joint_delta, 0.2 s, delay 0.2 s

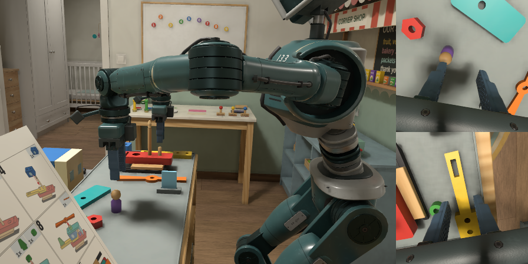R joints 90 33 -97 91 -91 84 52, 497 -139 76, 0 -1 -100, 11 -99 1, 35. L joints 100 48 -107 90 -82 82 -135, 504 267 100, -3 -1 -100, 8 -100 1, 46. Torso joints 326. Base. Camera 229 1005 391, 11 -96 -24, -99 -13 3

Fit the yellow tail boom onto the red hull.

R500501500501499499500500 L504543499518482500477500 B500500500
